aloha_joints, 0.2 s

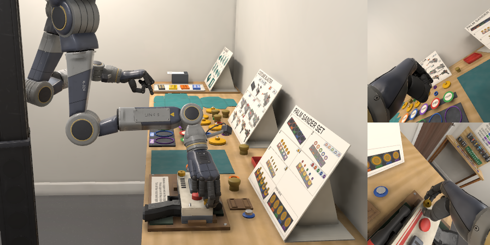R joints 59 9 -47 85 -29 -83 80, 395 -421 62, 1 0 -100, 0 -100 0, 22, tips 15 28 124, 24 64 126, 6 65 126, -10 40 66, -21 39 60. L joints 21 -21 20 112 80 -56 -78, 408 277 220, 62 -16 -76, -74 20 -65, 0, tips 21 -44 80, 17 -48 124, 6 -44 74, -10 -40 66, -22 -39 59. Torso joints 796. Base. Camera -38 -1517 614, 30 91 -27, 95 -31 1
[0.362, -0.363, 0.355, 1.962, 1.391, -0.981, -1.362, 0.00, 0.021, -0.044, 0.080, 0.017, -0.048, 0.124, 0.006, -0.044, 0.074, -0.010, -0.040, 0.066, -0.022, -0.039, 0.059, 1.031, 0.156, -0.818, 1.477, -0.514, -1.444, 1.393, 0.23, 0.015, 0.028, 0.124, 0.024, 0.064, 0.126, 0.006, 0.065, 0.126, -0.010, 0.040, 0.066, -0.021, 0.039, 0.060, 0.796, 0.000, 0.000, 0.000]

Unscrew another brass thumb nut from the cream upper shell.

[0.362, -0.362, 0.356, 1.962, 1.391, -0.982, -1.362, 0.00, 0.021, -0.044, 0.081, 0.017, -0.048, 0.125, 0.006, -0.044, 0.075, -0.010, -0.040, 0.066, -0.022, -0.039, 0.060, 0.844, 0.344, -0.771, 1.299, -0.377, -1.744, 1.840, 0.19, 0.015, 0.031, 0.125, 0.024, 0.063, 0.125, 0.006, 0.064, 0.126, -0.010, 0.040, 0.066, -0.021, 0.039, 0.059, 0.796, 0.000, 0.000, 0.000]
